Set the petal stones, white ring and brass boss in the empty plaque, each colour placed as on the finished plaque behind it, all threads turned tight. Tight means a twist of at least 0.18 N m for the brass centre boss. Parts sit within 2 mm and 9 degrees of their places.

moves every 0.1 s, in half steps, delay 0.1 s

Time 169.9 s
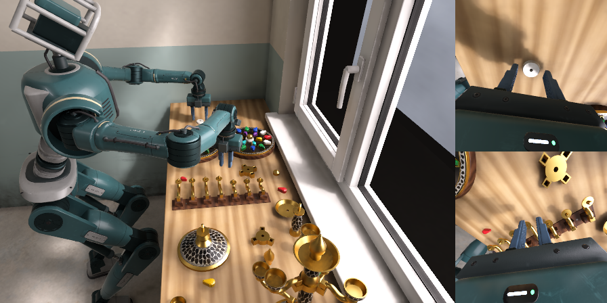C535 R503683489500600500597500475021e477617419 L469701602499600500600501496052e395645609

L502508499
hold
hold
L500500500500500500477
hold
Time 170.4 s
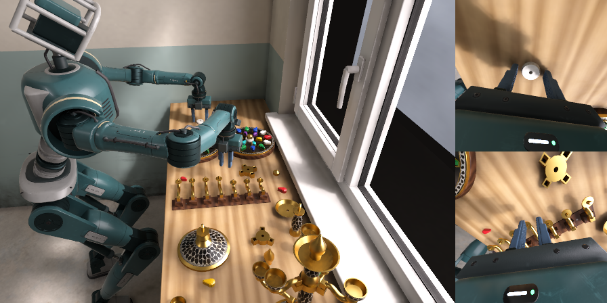C535 R503683489500600500597500475021e477617419 L469702602499600500600501496048e395645609

hold
hold
hold
hold
L500490500
L499478498500500500490
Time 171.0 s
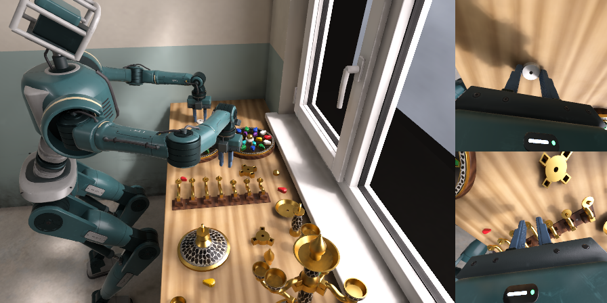C535 R503683489500600500597500475021e477617419 L469702602499600500600501496037e395645609

L500466500
L500462500500502500500
L500460500499504498500
L500462500499504498500
L498478501500504500500
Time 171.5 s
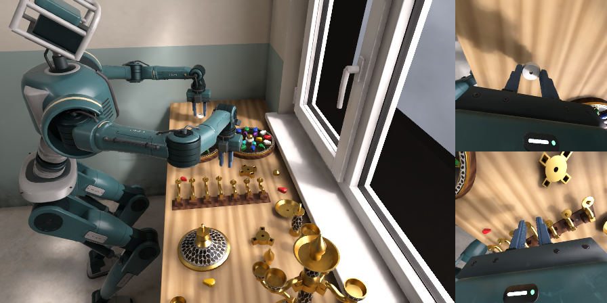C535 R503683489500600500597500475021e477617419 L469692602500600500600500494036e395641611

L500496500
hold
hold
hold
B499499503
B497495513
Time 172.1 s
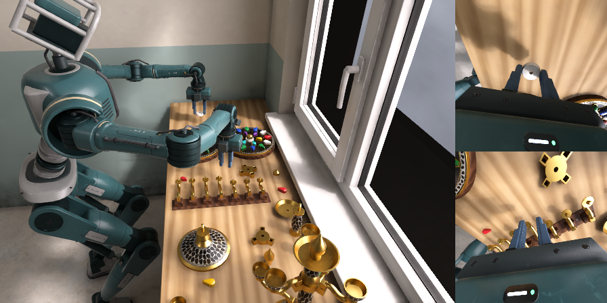C535 R503683490500600500597500475021e477617419 L469691602500600500600500493036e395641611

B495490527
B492484541
B489479552
B488476561
B487474567
